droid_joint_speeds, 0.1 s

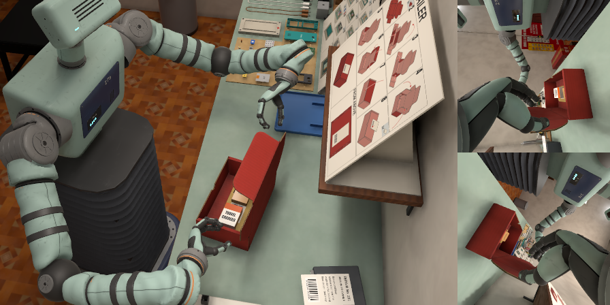R joints 45 51 -8 84 154 -103 -103, 547 -216 967, 55 71 -45, -76 64 8, 33, tips 12 17 105, 17 63 106, 3 63 106. L joints 54 37 -4 83 145 -120 -63, 547 160 974, 36 -58 -73, 67 71 -23, 33, tips 13 -16 105, 18 -62 106, 3 -62 105. Torso joints 194. Base. Camera 771 -734 1935, -24 60 -76, 93 36 -1

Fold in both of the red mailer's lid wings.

[0.18, -0.08, -0.05, -0.30, 0.24, -0.34, -0.21, 0.59, 0.000, 0.000, 0.000, 0.000, 0.000, 0.000, 0.000, 0.000, 0.000, -0.01, -0.15, 0.20, -0.15, 0.10, -0.19, -0.64, 0.59, 0.000, 0.000, 0.000, 0.000, 0.000, 0.000, 0.000, 0.000, 0.000, 0.000, 0.000, 0.000, 0.00]
